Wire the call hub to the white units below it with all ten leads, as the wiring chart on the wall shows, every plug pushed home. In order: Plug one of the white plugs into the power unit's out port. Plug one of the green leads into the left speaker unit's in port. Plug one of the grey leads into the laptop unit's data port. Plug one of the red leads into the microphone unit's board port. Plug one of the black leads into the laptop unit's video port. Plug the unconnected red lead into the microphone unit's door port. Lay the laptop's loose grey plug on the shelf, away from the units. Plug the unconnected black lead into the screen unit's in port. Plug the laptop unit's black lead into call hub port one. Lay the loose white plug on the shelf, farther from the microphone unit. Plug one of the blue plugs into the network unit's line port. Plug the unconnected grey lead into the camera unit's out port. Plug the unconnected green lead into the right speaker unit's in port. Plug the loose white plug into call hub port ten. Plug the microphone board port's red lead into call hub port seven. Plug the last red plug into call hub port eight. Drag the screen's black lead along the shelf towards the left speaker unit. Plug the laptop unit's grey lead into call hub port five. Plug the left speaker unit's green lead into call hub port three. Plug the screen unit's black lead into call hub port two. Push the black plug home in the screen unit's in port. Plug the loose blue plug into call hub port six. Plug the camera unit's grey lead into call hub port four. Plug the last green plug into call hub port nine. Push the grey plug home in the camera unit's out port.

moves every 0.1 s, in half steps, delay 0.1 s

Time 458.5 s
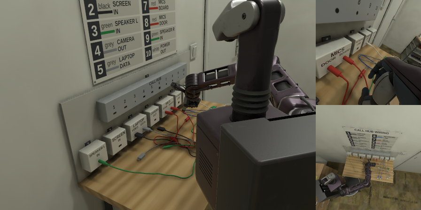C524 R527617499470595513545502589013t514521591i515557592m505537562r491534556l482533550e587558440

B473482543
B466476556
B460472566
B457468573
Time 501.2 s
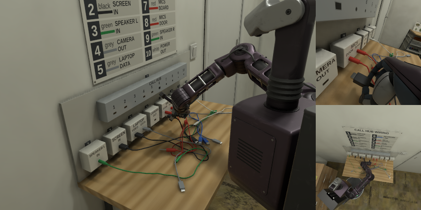C524 R513622488462589525555500583009t514524591i515553592m506537553r492535548l482534543e574551458

Rt501513494i503487493m500501498l500501499e499498498
Rt501512494i502487493m500501499r499501499
hold
hold
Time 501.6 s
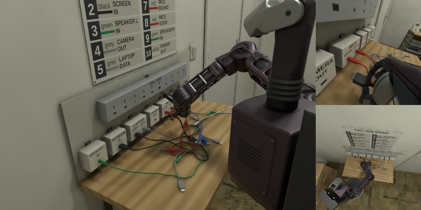C524 R514622488462589525556500583009t514524591i517553593m506538552r492535547l482535542e575550458

hold
R498498496
hold
hold
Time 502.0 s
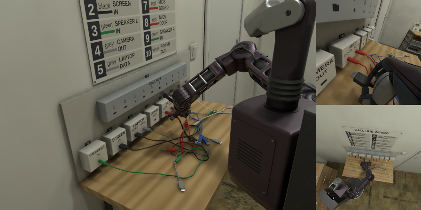C524 R513622488462589525556500583009t515524591i515553592m506539552r491536547l482536542e575550458

hold
hold
hold
hold
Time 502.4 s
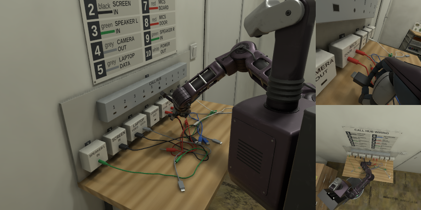C524 R513622488462589525556500583009t515524591i515553592m506539552r491536547l482536542e575550458

hold
B498505496
B494515489
B488528478
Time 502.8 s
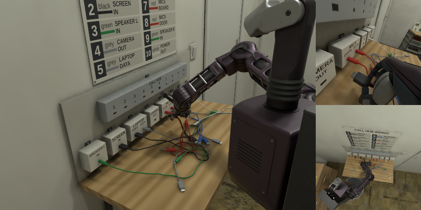C524 R514622488462589525556501583009t515524591i515553592m506539552r491536547l482536542e575550457

B484541468
B480551461
B478558456
B477560454
